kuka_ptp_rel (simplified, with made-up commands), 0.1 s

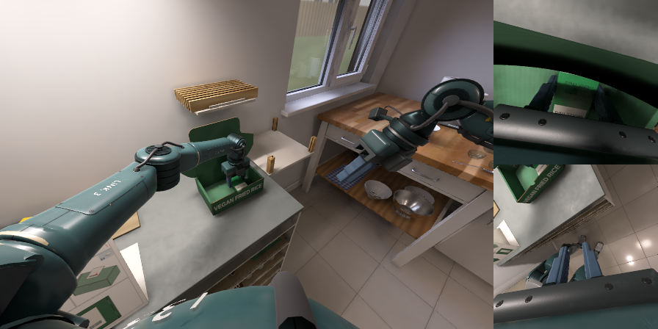R joints 90 53 -78 104 -72 82 -155, 453 -164 276, 1 41 -91, 46 -81 -36, 22. L joints 76 10 -99 33 -92 71 -109, 625 171 20, 4 4 -100, 72 -70 0, 58. Torso joints 503. Base. Head 12 40. Camera 113 17 561, 75 16 -64, 20 -98 0

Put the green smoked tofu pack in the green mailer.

L: PTP_REL {A1 -0.01, A2 -0.03, A3 0.01, A4 -0.07, A5 0.01, A6 0.00, A7 -0.04}
L: GRIP(72.8)
